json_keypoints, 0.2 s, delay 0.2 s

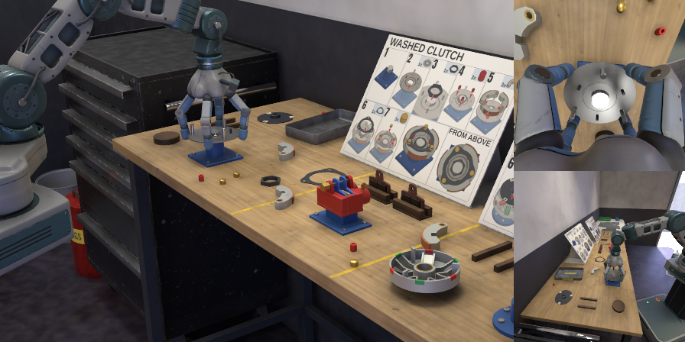R 643 -68 63, -1 0 -100, -43 90 1, 116, tips 0 -68 158, 68 0 158, 0 68 158, -67 0 158. Base. Camera -811 -1213 654, 76 54 -35, 56 -83 -5
{"arm": {"points": [644.2, -67.7, 182.8, 672.2, -129.1, 62.4, 613.6, -6.1, 63.1], "thumb": [0.0, -67.6, 157.7], "index": [67.8, 0.0, 157.7], "middle": [0.0, 67.6, 157.6], "ring": [-67.1, 0.0, 157.6]}, "base": [0.0, 0.0, 0.000]}

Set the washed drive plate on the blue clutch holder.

{"arm": {"points": [644.2, -67.4, 179.8, 669.0, -122.1, 59.6, 617.0, -12.8, 60.1], "thumb": [0.0, -64.6, 158.2], "index": [62.8, 0.0, 157.7], "middle": [0.5, 62.6, 157.6], "ring": [-61.0, 0.0, 157.6]}}
